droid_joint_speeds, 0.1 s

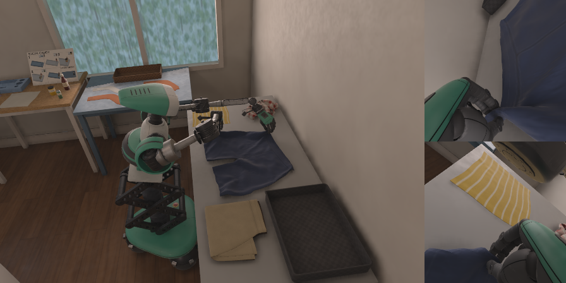R joints 128 -1 -114 89 -59 32 172, 429 214 52, 0 -1 -100, 9 100 -1, 0, tips 15 42 122, 21 57 125, 4 58 125, -13 52 122, -27 54 109. L joints 93 21 -61 38 91 -60 -59, 768 155 44, 24 2 -97, -47 88 -9, 0, tips 16 -45 121, 21 -60 125, 4 -60 125, -13 -57 121, -27 -59 110. Torso joints 148. Base. Camera 289 -1300 1173, 6 78 -62, 99 -12 -6

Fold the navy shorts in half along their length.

[0.06, -0.02, 0.10, -0.07, 0.07, 0.13, -0.02, 1.00, 0.000, 0.000, 0.000, 0.000, 0.000, 0.000, 0.000, 0.000, 0.000, 0.000, 0.000, 0.000, 0.000, 0.000, 0.000, 0.04, -0.01, -0.01, 0.07, -0.04, -0.03, 0.12, 1.00, 0.005, -0.013, -0.003, 0.004, 0.010, -0.004, -0.002, 0.011, -0.005, 0.000, 0.000, 0.000, 0.000, 0.012, 0.000, 0.000, 0.000, 0.000, 0.00]
